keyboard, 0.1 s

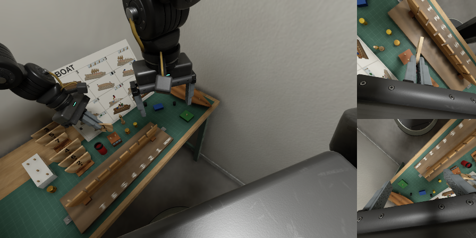R -31 279 262, 0 100 0, -94 0 -33, 110. L -290 436 313, 44 90 -1, -2 0 -100, 5. Base. Camera 598, 0 79 61, 100 0 0

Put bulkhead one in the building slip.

L> d27 f4 w4 e7 x5
